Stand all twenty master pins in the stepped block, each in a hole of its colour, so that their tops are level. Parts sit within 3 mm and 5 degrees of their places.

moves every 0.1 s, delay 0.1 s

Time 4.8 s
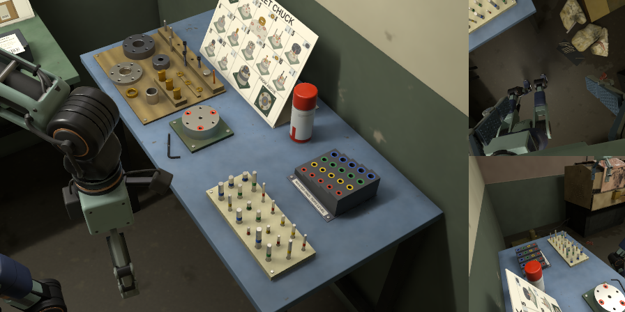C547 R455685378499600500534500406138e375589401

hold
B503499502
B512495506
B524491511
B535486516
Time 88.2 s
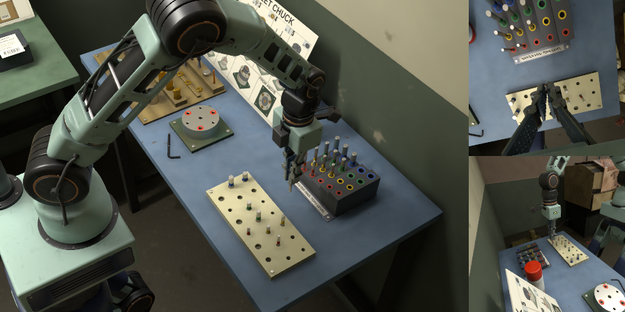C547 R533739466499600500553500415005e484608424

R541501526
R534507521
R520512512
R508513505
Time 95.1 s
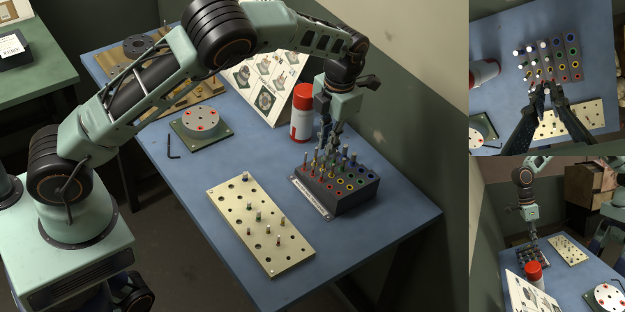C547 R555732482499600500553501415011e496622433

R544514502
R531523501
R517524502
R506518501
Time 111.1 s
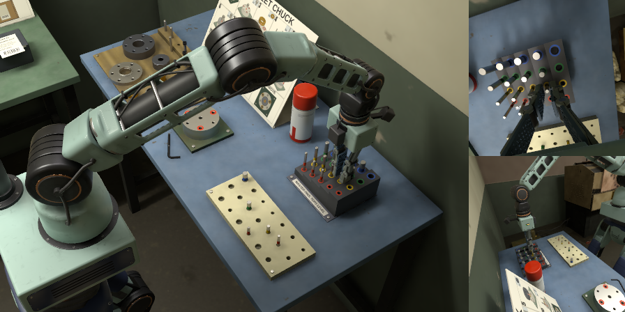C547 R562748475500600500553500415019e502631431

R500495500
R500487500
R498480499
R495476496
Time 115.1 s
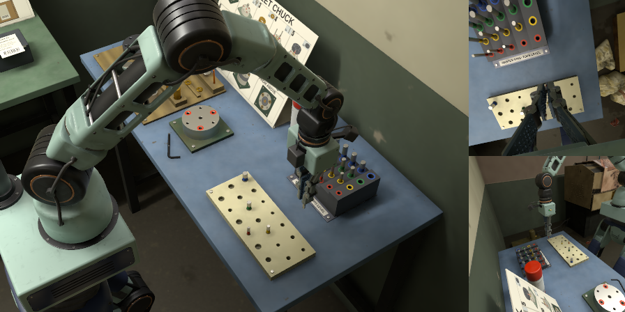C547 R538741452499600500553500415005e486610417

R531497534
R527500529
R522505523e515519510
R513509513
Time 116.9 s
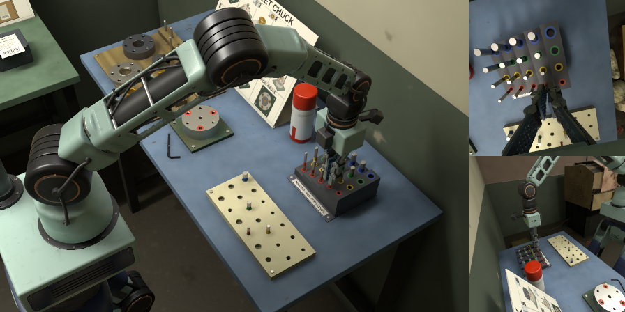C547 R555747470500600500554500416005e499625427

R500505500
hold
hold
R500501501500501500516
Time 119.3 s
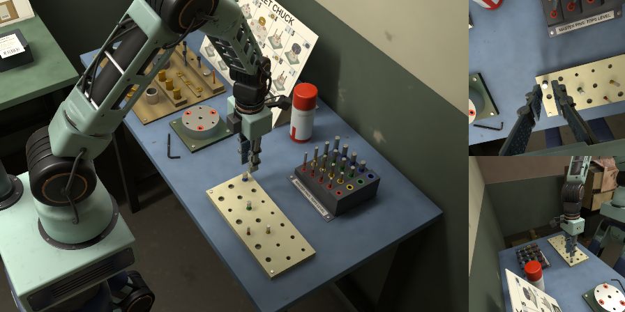C547 R506750484501600500553500415022e480608439

R498524500
R500516500
R500508500
R500503500
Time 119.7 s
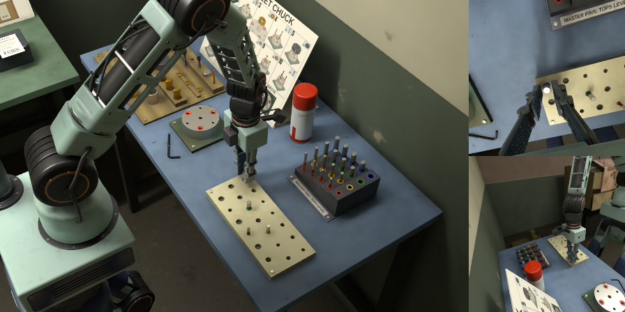C547 R505759484500600500553500415022e484614445

hold
hold
R500500500500500500478
hold
hold
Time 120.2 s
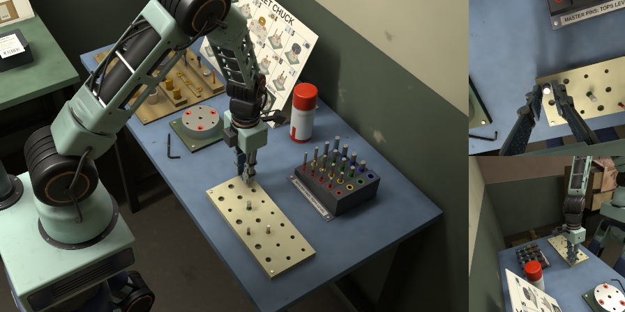C547 R505760484500600500553500415020e484614445

hold
hold
hold
R500499500
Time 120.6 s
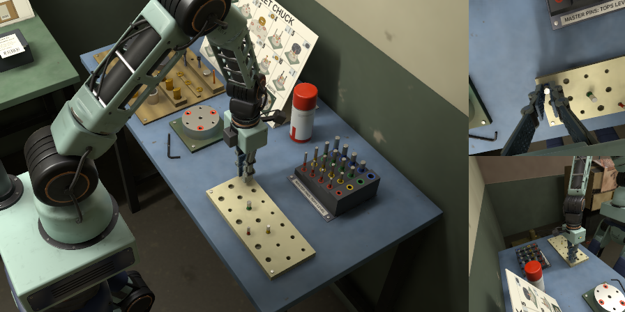C547 R505760484500600500553500415011e484614445

R500491500
R501482500
R502472500
R506465499
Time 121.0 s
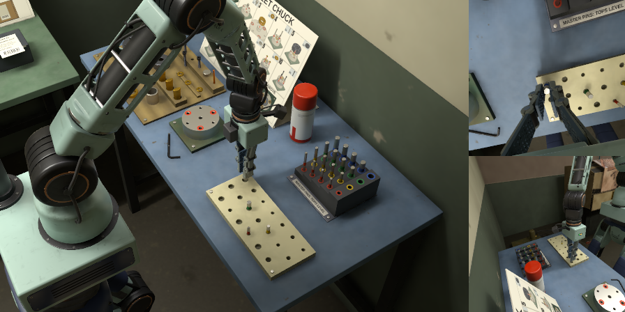C547 R506754484500600500553500415011e482612443

R520468498
R536476497
R546485496
R551488495
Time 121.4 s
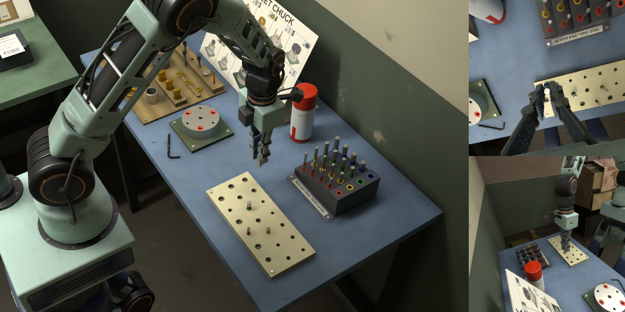C547 R516742483500600500553500415011e480607436

R552491494
R553492494e521517492
R553493494e521519493
R553494494e521521496
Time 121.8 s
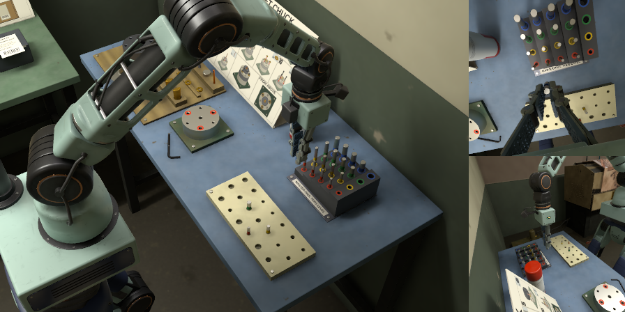C547 R539738481499600500553501415011e489614432

R552495495e520524499
R552495495e520526501
R552497494e520530503
R550501495e520534505
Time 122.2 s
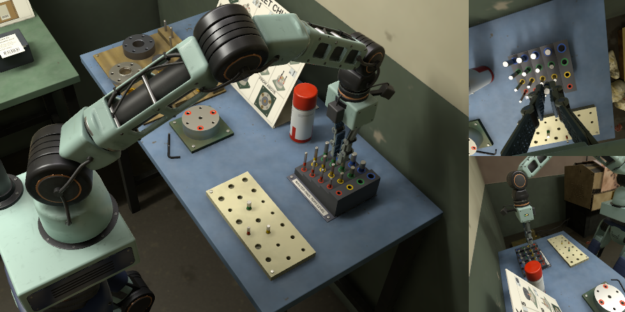C547 R562735478499600500554501416011e499625431

R543508496500501498500e519536506
R533515497e515532507
R519518498
R507515499500500499500
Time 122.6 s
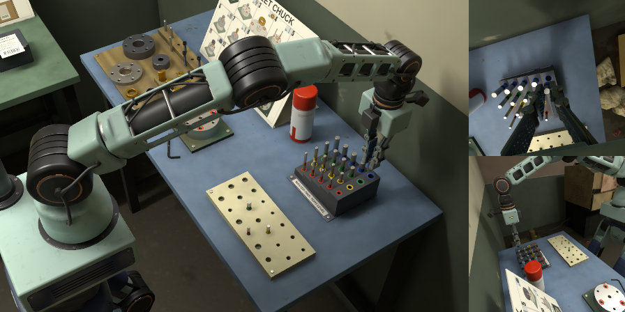C547 R579740477499600500553500415011e507641434

R501508500
hold
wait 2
R500501500
R500503501
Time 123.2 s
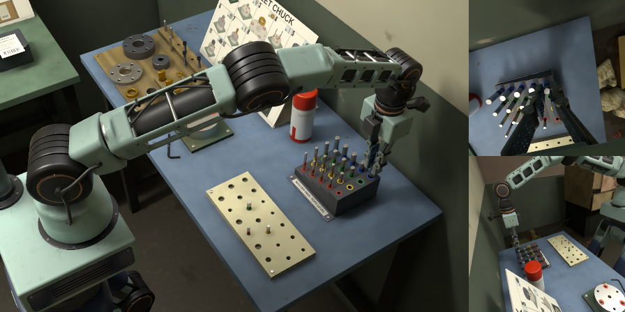C547 R580743477500600500553500415011e508644434

R500505501
R499505500
R499505500
R500506500
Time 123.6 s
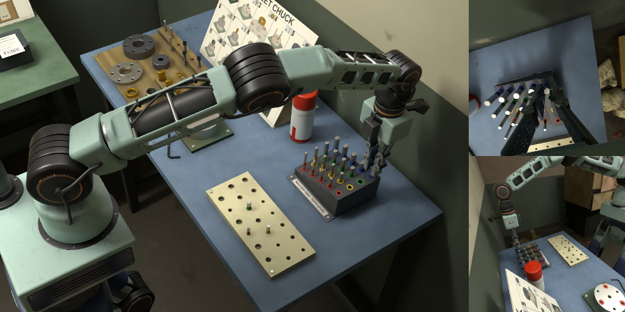C547 R580744477500600500553500415011e509645434

R500506500
R500505500
R500505500
R500504501
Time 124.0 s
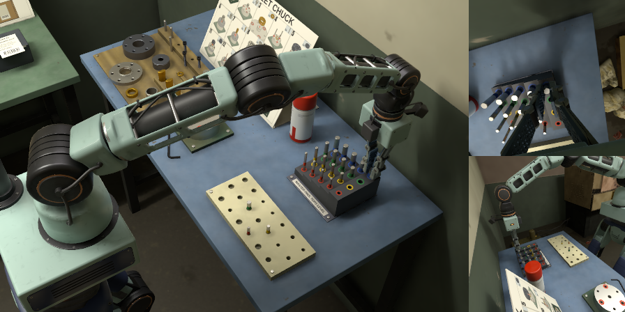C547 R580747477500600500553500415011e509646435

hold
hold
R500500500500500500510
hold
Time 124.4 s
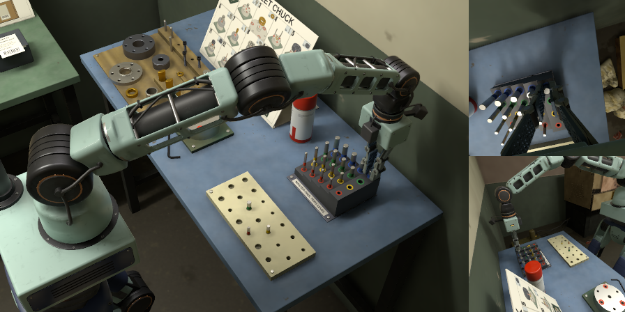C547 R580748477500600500553500415011e509647435

hold
R500500500
R500497500
R500489500
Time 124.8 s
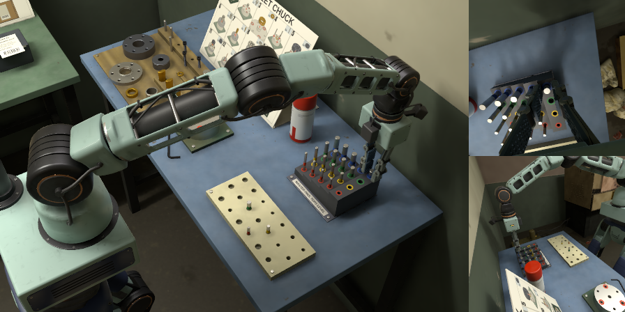C547 R580748477500600500553500415021e509647435

R498481500
R494474499
R485476497
R471484494
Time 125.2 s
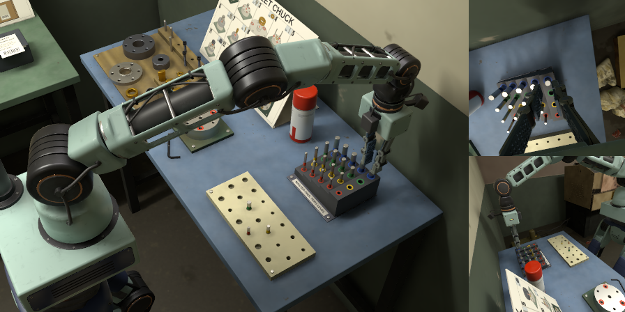C547 R578739477500600500553500415022e507642434

R459495492
R453501491
R451505490
R450507489e480472488
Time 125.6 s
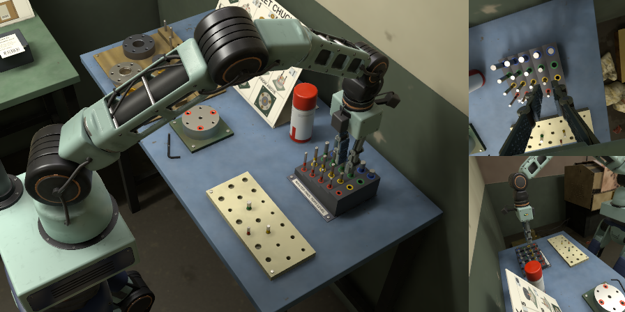C547 R560737473501600500553500415022e499625429

R449507490500499501500
R449506490
R449507490
R450508490
